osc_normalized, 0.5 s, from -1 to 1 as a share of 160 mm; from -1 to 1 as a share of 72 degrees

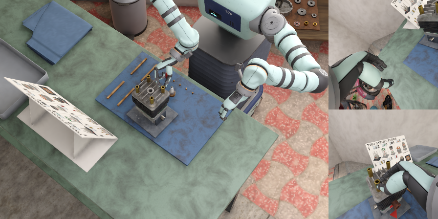R 571 28 242, 62 46 -64, 59 -81 0, 0, tips 11 31 103, 14 47 104, 6 38 53. L 536 305 287, 1 1 -100, -99 17 0, 34, tips 13 -16 104, 17 -63 105, 4 -63 105. Base. Camera 1276 624 1719, -37 -31 -87, -62 79 -2

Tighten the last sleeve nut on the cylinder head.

[-0.011, -0.009, -0.004, 0.000, 0.003, -0.005, 1.00, 0.000, 0.000, 0.000, -0.003, 0.007, 0.006, 0.000, 0.000, 0.000, 0.004, 0.004, -0.003, 0.000, 0.000, 0.000, 0.15, 0.000, 0.000, 0.000, 0.000, 0.000, 0.000, 0.000, 0.000, 0.000, 0.000, 0.000, 0.000]
